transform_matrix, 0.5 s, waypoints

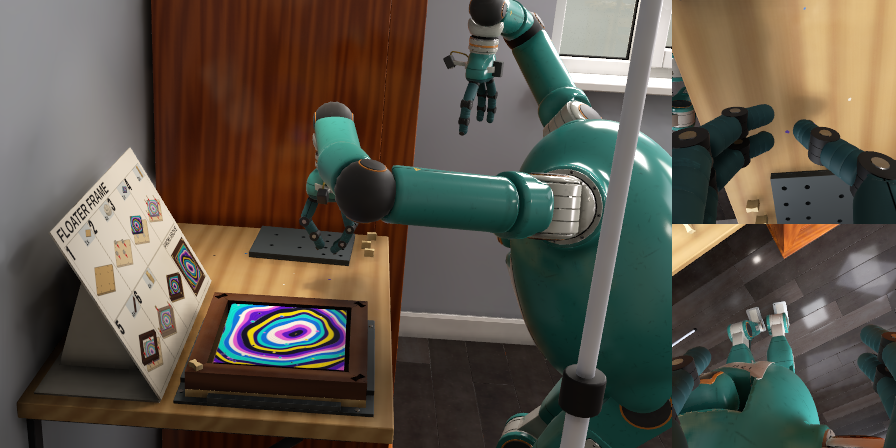R 281 -177 283, 0 0 -100, -17 -99 0, 113, tips 0 -65 145, 12 64 147, -12 65 146. L 474 176 103, -1 0 -100, 100 9 -1, 14, tips 0 16 145, 12 -15 147, -12 -15 146. Base. Camera -13 1618 736, 29 -89 -36, -94 -33 5
right matrix: 0.985 -0.170 0.002 0.281 -0.170 -0.985 -0.003 -0.177 0.002 0.003 -1.000 0.283; gripper: 0.113; thumb: 0.000 -0.065 0.145; index: 0.012 0.064 0.147; middle: -0.012 0.065 0.146
left matrix: -0.092 0.996 -0.009 0.474 0.996 0.092 0.005 0.176 0.006 -0.009 -1.000 0.103; gripper: 0.014; thumb: 0.000 0.016 0.145; index: 0.012 -0.015 0.147; middle: -0.012 -0.015 0.146
base: 0.000 0.000 0.000

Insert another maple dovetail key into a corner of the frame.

right matrix: 0.985 -0.170 0.002 0.281 -0.170 -0.985 -0.002 -0.177 0.002 0.002 -1.000 0.283; gripper: 0.112
left matrix: 0.513 0.858 -0.001 0.449 0.858 -0.513 0.001 0.005 0.000 -0.001 -1.000 0.087; thumb: 0.000 0.016 0.146; index: 0.012 -0.016 0.146; middle: -0.012 -0.015 0.147
